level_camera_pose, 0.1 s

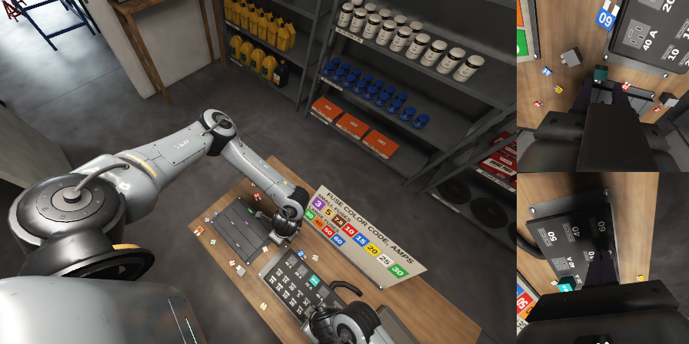R 168 819 -82, 0 100 0, -72 0 -70, 4. L 81 826 174, 0 100 0, -64 0 -77, 39. Base. Camera 894, 0 88 48, 100 0 0
R542705230500600500428500430004 L520706293500600500436500423039 B500500500

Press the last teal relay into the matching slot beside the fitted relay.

R542705230500600500428500430000
